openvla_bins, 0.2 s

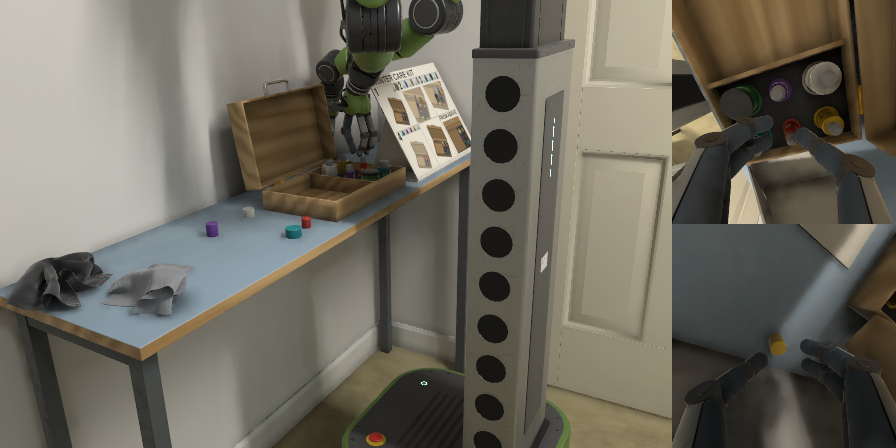R -30 -219 1799, -9 99 13, 2 13 -99, 35, tips 0 -27 145, 12 26 146, -12 26 147. L 56 -192 1573, 6 95 30, -57 -21 80, 24, tips 0 21 146, 12 -20 147, -12 -20 146. Base. Camera 443, -4 -94 -33

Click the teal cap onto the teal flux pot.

128 128 128 128 128 128 71 128 128 128 128 128 128 128 128 128 127 129 125 128 126 128 48 128 128 128 128 128 128 128 128 128 128 128 128
